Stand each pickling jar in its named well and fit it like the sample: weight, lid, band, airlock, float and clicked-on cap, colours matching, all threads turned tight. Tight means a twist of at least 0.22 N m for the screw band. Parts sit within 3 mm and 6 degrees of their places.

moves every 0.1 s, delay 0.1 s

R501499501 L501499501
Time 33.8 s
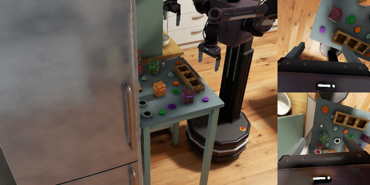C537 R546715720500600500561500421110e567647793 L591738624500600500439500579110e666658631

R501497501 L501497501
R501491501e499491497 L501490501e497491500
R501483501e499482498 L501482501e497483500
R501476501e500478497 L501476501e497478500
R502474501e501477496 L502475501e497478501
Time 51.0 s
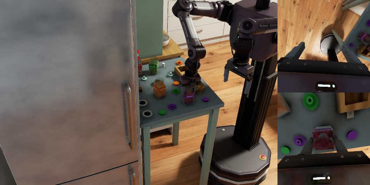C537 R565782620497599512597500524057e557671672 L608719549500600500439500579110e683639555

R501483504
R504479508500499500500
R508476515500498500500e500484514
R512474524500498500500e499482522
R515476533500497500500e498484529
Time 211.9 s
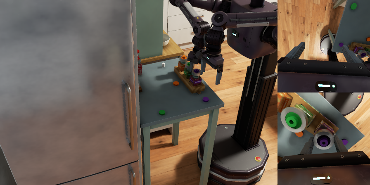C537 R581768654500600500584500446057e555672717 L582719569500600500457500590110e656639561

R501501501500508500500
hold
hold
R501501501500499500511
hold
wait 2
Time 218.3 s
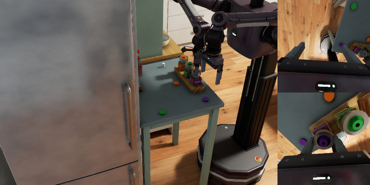C537 R581769654500600499523501597056e557665715 L582719569500600500457500590110e657639561

R501501500500554500500
R501501500500554500500
R501501501500553500500e497509501
R501501501500553499500
R501501501500554499500
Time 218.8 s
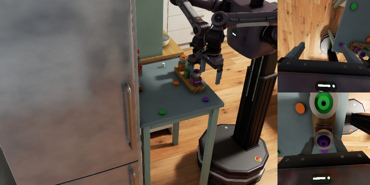C537 R581769654499600500595501532056e556670716 L581719569500600500457500590110e657639561

R501501501500554500500e499504500
R501501500500553500500e501494497
R501500500500549500490
R501500500499541500490
R501500501499525500490e500503501
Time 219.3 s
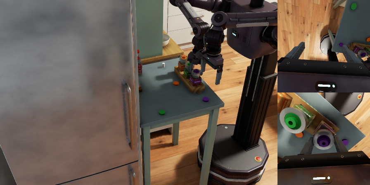C537 R581769654500600500584500445058e555671716 L581719569500600500457500590110e657639561

hold
R502499501500504500500
hold
hold
hold
R501499501500501500511
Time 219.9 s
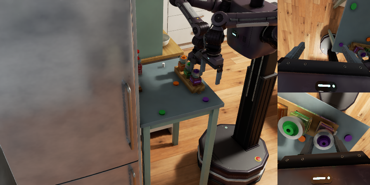C537 R581769654500600500575500433057e555672717 L581719569500600500457500590110e657639561

hold
hold
hold
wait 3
R501500500
hold
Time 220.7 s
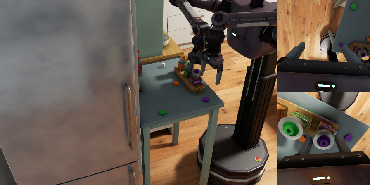C537 R581769654500600500574500433068e555672717 L581719569500600500457500590110e657639561

hold
hold
R501500501500488500500
R501500501500477500500
R501499501500475500500
